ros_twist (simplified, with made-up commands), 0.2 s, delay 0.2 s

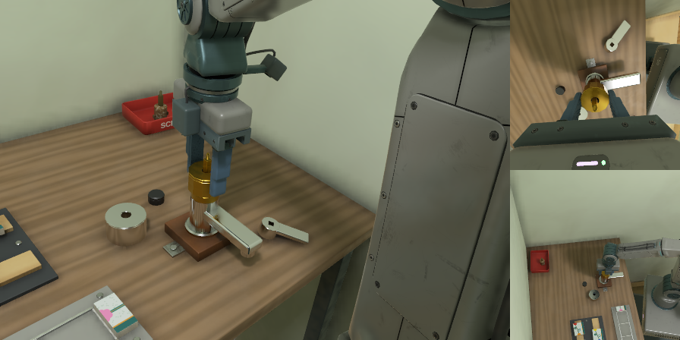R 431 -1 109, 0 0 -100, -99 -17 0, 48. Camera -28 205 452, 72 -44 -54, -45 -88 12

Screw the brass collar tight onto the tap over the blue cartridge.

twist: {linear: {x: 0.000, y: 0.000, z: -0.001}, angular: {x: 0.02, y: 0.00, z: -2.00}}
gripper: {position: 0.038}
